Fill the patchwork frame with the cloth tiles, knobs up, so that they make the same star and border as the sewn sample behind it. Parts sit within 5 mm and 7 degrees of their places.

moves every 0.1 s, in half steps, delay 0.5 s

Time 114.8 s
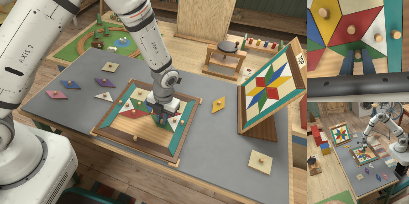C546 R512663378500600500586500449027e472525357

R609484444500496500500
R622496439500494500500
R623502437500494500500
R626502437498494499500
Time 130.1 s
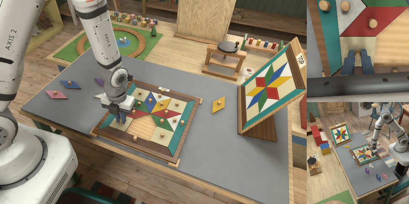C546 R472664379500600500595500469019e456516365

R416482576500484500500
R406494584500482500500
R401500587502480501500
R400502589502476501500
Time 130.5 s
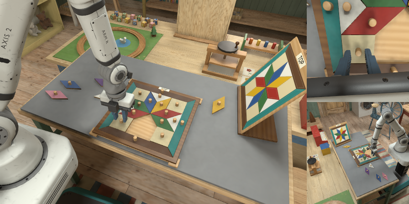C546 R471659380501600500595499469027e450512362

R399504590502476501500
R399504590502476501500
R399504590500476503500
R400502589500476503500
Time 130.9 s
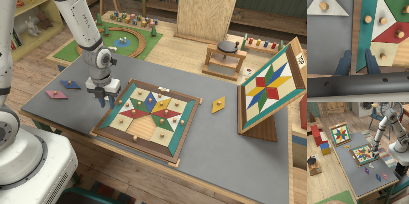C546 R455655395501600500598499479027e436510370

R403502588502478501500
R408504585502482501500
R419508571502486501500
R435510558502490501500
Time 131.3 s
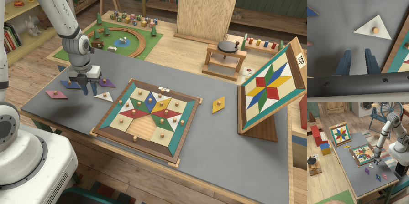C546 R434655413501600500600499496027e422512379

R460514537500494500500
R479518519500496500500
R494516508
hold
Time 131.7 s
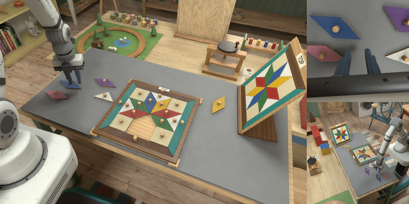C546 R413655432501600501599499511027e411517386

hold
hold
R500514500500500500497
R500526500
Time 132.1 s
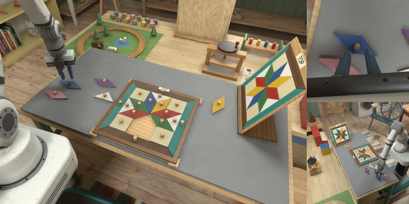C546 R407658437501600500599499514027e408520390

R500532500
R500528500500500500497
R500522500
R500516500502500501497
R500512500
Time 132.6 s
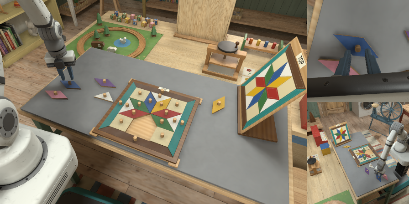C546 R407659437501600501599499514027e408522392

R501508498500500500497
hold
R500502500500500500497
hold
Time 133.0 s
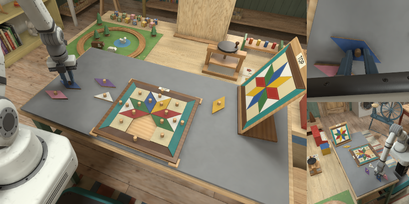C546 R407664437501600501599499514019e408525394

R500502500500500500497
hold
R500490500500500500494
R500472500500500500494
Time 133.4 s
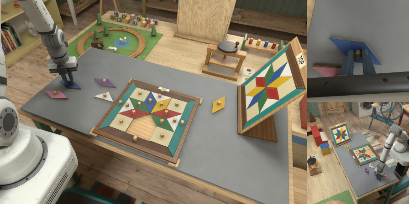C546 R407665437500600501599500514013e408525395

R513450490500504500494
R537438473500508500500
R569444453500516500500
R594470435500526500500
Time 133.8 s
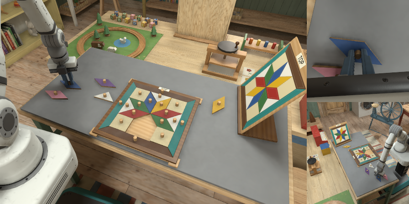C546 R407664437500600501599500514012e408525395

R609492426500534500500
R614502423498538499500
R615502421498542499500
R614502420498544499500
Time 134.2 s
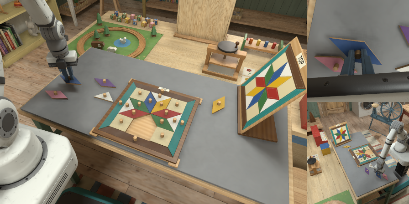C546 R417653431500600501600500507012e412516385

R614504420500546500500
R614504423498548499500
R614504423498548499500
R614502423498548499500
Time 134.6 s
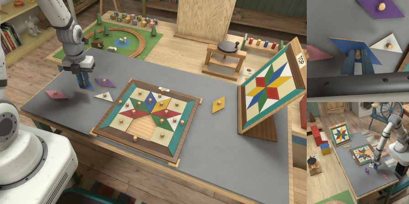C546 R437652417500600501599500483012e425512377

R615502421498546499500
R615502421498544499500
R614504423498540499500
R613506424500536497500
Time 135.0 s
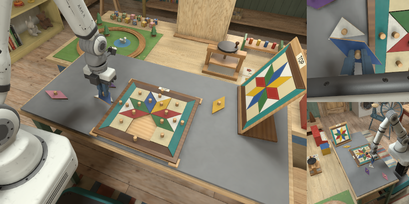C546 R460652402500600501588500452012e439510369

R599516431498530499500
R580530446498522499500
R553540466498514499500
R525542485
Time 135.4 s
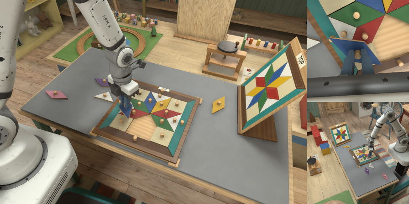C546 R483652386500600501569501428012e452511359

R508532496
hold
R499506502
hold
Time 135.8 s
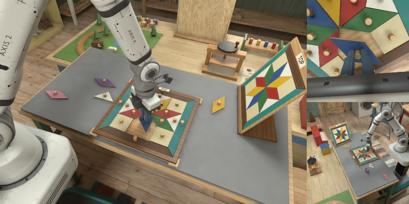C546 R499657374500600500556500417012e463516354

hold
R500506500
R500508500
R500512500
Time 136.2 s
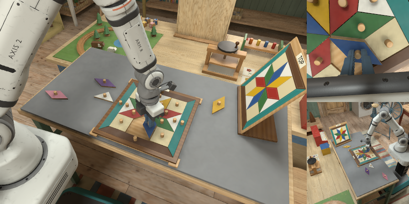C546 R500661374501600500556500417012e466519355

R500514500
R501514498
R504512498
hold
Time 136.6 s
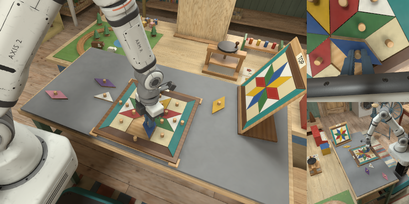C546 R500662374501600500556500417012e467519355

hold
hold
R500500500500500500515
R500498500
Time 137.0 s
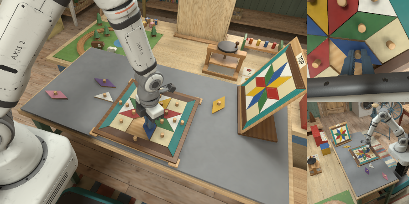C546 R500664374501600500556500417012e468521356

R500498500
R500494500
R499480502
R492464507500496500500
R462462531500488500500
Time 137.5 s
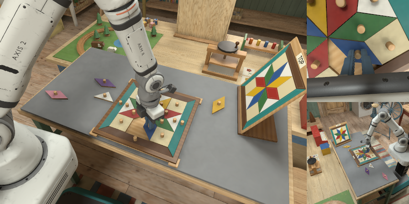C546 R500663374501600500556500417021e468521356

R431470560500480500500
R406484581500470500500
R397494589500462500500
R393502591500458500500
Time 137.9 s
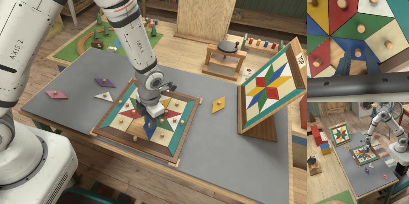C546 R500659374501600500557500418027e465518355

R393504594502456501500
R395504592502458501500
R400502589502462501500
R411506578500468503500
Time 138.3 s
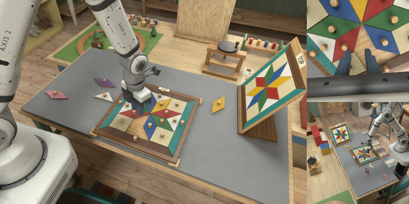C546 R483655389501600500571499430027e453513362

R428510563500478503500
R454516540502486501500
R475520521502492501500
R491514508
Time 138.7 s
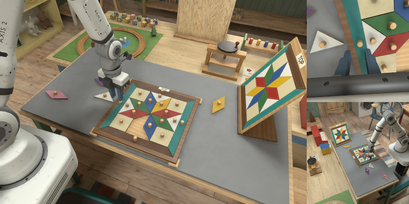C546 R462655407501600500588499453027e440513373

R497508503
hold
hold
hold
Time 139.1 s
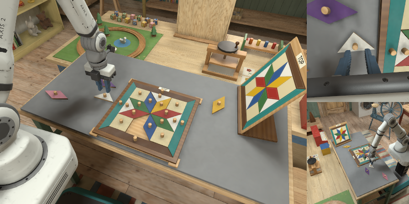C546 R451658416500600500593500465027e435516380

R500514500500500500497
R499526502
R500532503
R500530500500500500497
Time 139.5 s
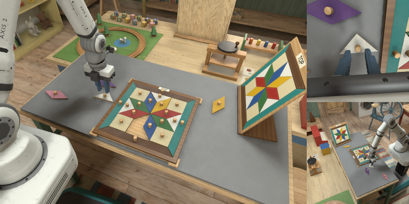C546 R451658417500600501593500464027e435516380

R501522498500500500497
R500516497500500500497
R500510500500500500497
R500508500500500500497
R500504500500500500497
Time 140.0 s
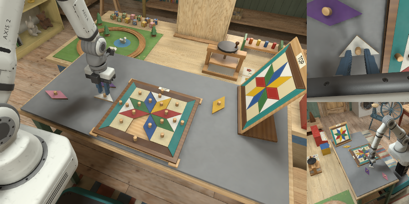C546 R451662417500600500593500464023e436520384

R500504500500500500497
R500502500500500500497
R500502500500500500497
hold
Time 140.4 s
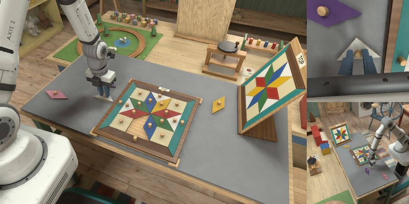C546 R451665417500600500593500464017e437521385

R498492499500500500493
R498476499500500500494
R509454489501500498494
R524438470
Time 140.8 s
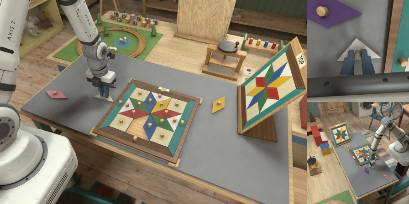C546 R451665417500600500593500464013e437522386

R542442444500502500500
R563466419
R575490404
R580502398498502499500
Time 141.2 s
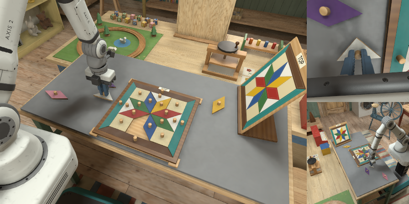C546 R452659416501600501594500465012e436518382

R579502396498504499500
R579502396498504499500
R580504398498504499500
R578508401
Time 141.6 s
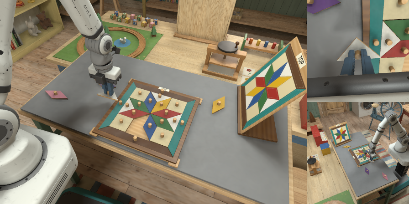C546 R463652402500600501593500464012e440511369

R568518413498502499500
R553532435
R533542460
R514540483
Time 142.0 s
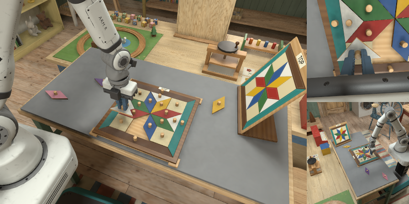C546 R481652378500600501592500461012e450510357

R503528497
R500514500
R502506501
hold
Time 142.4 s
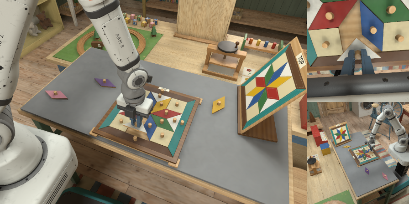C546 R490657367500600500592500460012e461513351

hold
R500506500
R500510500
R500514500
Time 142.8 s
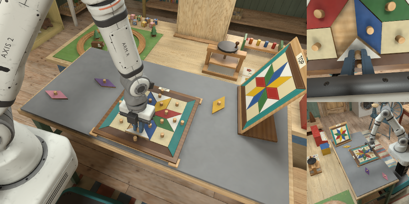C546 R490661366501600500592499461012e464515352

R500514500
R500512500
R501510498
hold
hold
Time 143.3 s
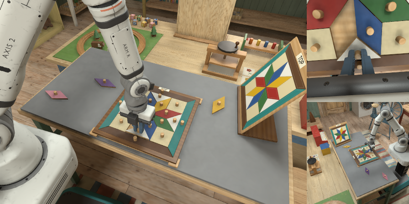C546 R490663367501600500592499461012e465516353

hold
R500500500499502502515
hold
R500498500500500500500
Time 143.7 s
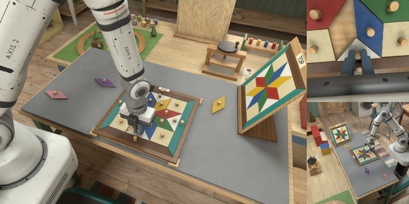C546 R490664366501600500592499461012e466518353

R500494500
R500480500
R509466505500498500500
R542462518500492500500
R579468536500486500500
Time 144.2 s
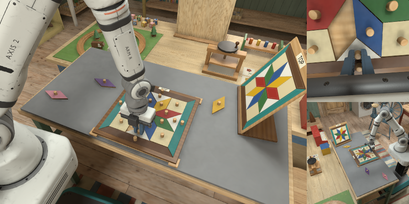C546 R490664366500600500592500460024e466517353

R610484548500480500500
R622496555500476500500
R627502556500472500500
R627502556500470500500
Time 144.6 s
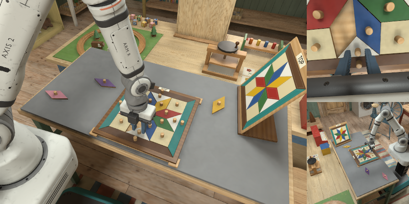C546 R491658367500600500592500461027e462514351

R627502556501468498500
R626502558501468498500
R627502556501468498500
R627502556501468498500
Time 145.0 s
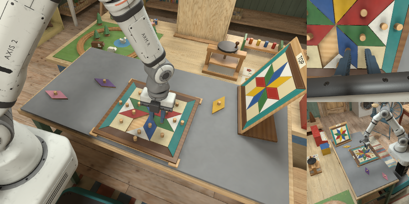C546 R513655377500600500597500475027e470521354

R625502555501472498500
R618504554501476498500
R603506547501480498500
R585510538501486498500
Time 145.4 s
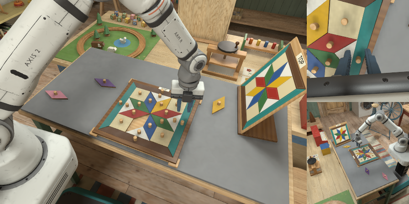C546 R539655388500600499600500497027e481535359

R555514524501492498500
R528520513501496498500
R511514506
hold
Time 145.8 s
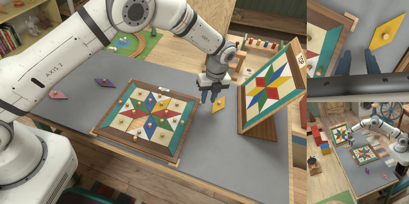C546 R563655399500600500599500516027e492555364

hold
hold
R500514500500500500497
R500528500
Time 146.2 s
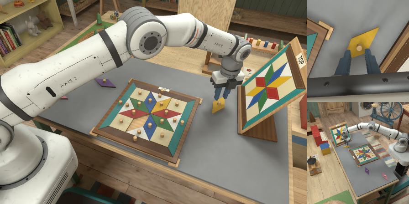C546 R573657403500600500598500522027e495567365

R500534500500500500497
R500528500500500500497
R500520500500500500497
R500516500500500500497
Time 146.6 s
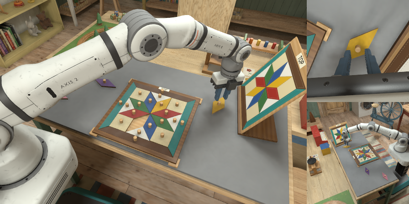C546 R573659404500600500598500522024e496567365

R500512500500500500497
R500508500500500500497
R500504500500500500497
R500502500500500500497
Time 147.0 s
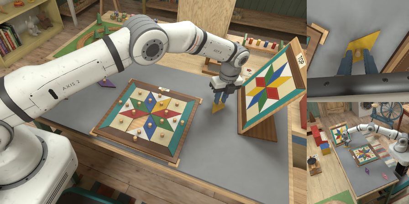C546 R573663404500600500598500522020e496571366

R500500500500500500497
hold
R500502500500500500497
R500490500500500500494
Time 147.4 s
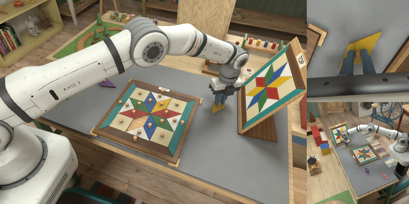C546 R574665404500600500598500522014e497572366

R500470500500500500494
R482448493501500498494
R449438484
R413444474500504500500
R384468465499506502500
R369492461499506502500
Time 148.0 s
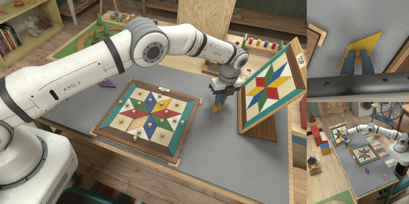C546 R574663404500600500598500522013e496570366

R361502459499506502500
R361502459499508502500
R361504459499508502500
R362504458499508502500
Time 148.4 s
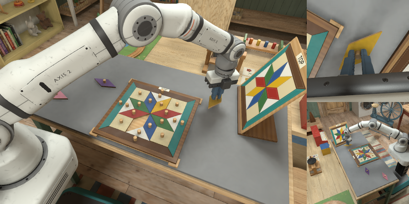C546 R558652399501600501598499520012e487546363

R362504458499508502500
R363502459500508503500
R365504460500508503500
R380514464499506502500
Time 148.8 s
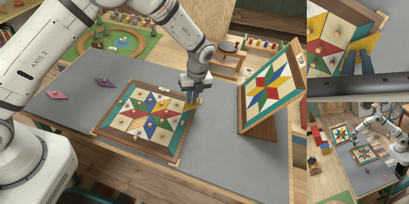C546 R534652392501600500599499515012e474528359

R402528472500504500500
R437540482
R471542492
R493534497499500502500
